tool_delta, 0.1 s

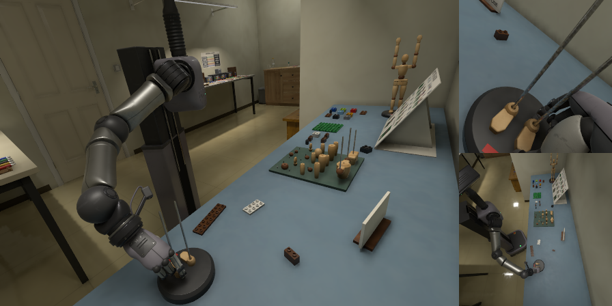R -166 391 318, 16 97 20, 78 0 -63, 25, tips 11 15 104, 12 67 105, 6 37 53, -9 36 47. Base. Camera 1143, -5 40 91, 99 12 0

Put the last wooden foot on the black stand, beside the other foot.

R501500500500500500503t500497500i500502500m500500501r500500500 B500500500
